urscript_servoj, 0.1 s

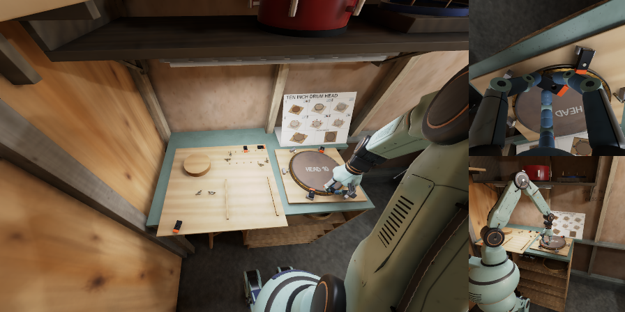R joints 36 24 116 9 35 -80, 337 -252 95, -1 2 -100, 80 60 1, 22, tips 0 -18 146, 16 9 146, -18 10 146. Torso joints 281. Base. Head -5 50. Camera 49 203 708, 64 -6 -77, -9 -100 0
servoj([0.6262, 0.4177, 2.0262, 0.1531, 0.6118, -1.3979])
rq_move(215)
set_thumb([0.000, -0.018, 0.146])
set_index([0.016, 0.009, 0.146])
set_middle([-0.018, 0.010, 0.146])
set_torso([0.281])
set_base([0.000, 0.000, 0.0000])
set_head([-0.0877, 0.8718])

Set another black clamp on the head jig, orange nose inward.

servoj([0.7298, 0.5036, 1.9134, 0.1533, 0.6420, -1.3675])
rq_move(242)
set_thumb([0.000, -0.015, 0.144])
set_index([0.010, 0.006, 0.144])
set_middle([-0.011, 0.007, 0.143])
set_base([0.000, 0.000, -0.0001])
set_head([-0.0860, 0.8719])
